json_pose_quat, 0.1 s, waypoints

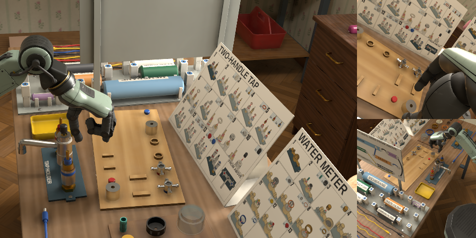R 534 82 166, -2 0 -100, 100 8 -2, 28, tips 19 23 149, 20 89 150, 8 52 90, -13 49 79. Base. Camera 620 -978 929, 10 83 -55, 99 -6 9
{"arm": {"position": [0.534, 0.082, 0.166], "rotation": [0.007, -0.679, -0.734, 0.004], "gripper": 0.028, "thumb": [0.019, 0.023, 0.149], "index": [0.020, 0.089, 0.150], "middle": [0.008, 0.052, 0.090], "ring": [-0.013, 0.049, 0.079]}, "base": [0.000, 0.000, 0.000]}

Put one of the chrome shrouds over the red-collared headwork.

{"arm": {"position": [0.575, 0.052, 0.116], "rotation": [0.001, -0.618, -0.786, 0.002], "gripper": 0.029, "thumb": [0.020, 0.023, 0.149], "middle": [0.008, 0.052, 0.089], "ring": [-0.013, 0.049, 0.080]}, "base": [-0.001, 0.000, 0.000]}
